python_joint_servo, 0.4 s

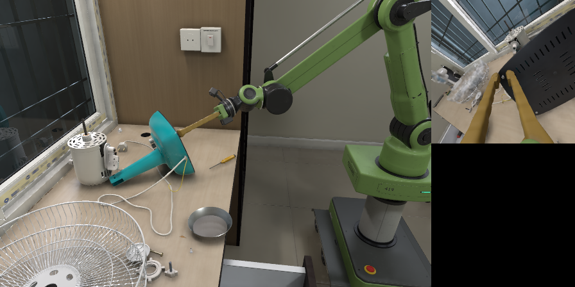R joints 74 27 127 43 25 163, 370 -873 179, 52 -80 -31, -82 -36 -45, 15. Torso joints 14. Camera 1252 -644 606, -88 -12 -46, -13 99 0
arm.servo_j([1.292, 0.473, 2.210, 0.752, 0.428, 2.853])
arm.gripper.move(0.015)
torso.move(0.014)

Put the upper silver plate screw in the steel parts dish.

arm.servo_j([1.292, 0.472, 2.209, 0.751, 0.428, 2.853])
arm.gripper.move(0.000)
